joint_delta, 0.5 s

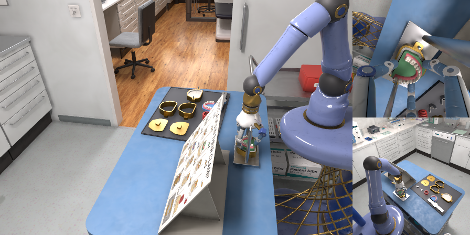R joints -46 21 -18 126 11 34 19, 375 176 56, 1 0 -100, 100 1 1, 58, tips 0 -40 146, 31 17 146, -31 18 146. Torso joints 571. Base. Camera 437 1064 779, 19 -80 -57, -98 -21 -4

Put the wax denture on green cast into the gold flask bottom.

R502505502500503496497506t500496500i503501500m497501500
